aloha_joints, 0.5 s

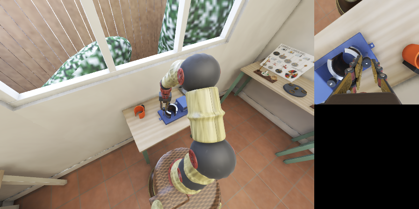R joints 11 5 39 97 1 38 -168, 524 -96 149, 1 0 -100, 40 92 1, 25. Torso joints 259. Camera 46 163 922, 55 -23 -80, -38 -93 0
[0.197, 0.087, 0.681, 1.697, 0.009, 0.664, -2.937, 0.19, 0.259]

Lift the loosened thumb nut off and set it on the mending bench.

[0.193, 0.089, 0.681, 1.696, -0.003, 0.665, -2.922, 0.25, 0.259]
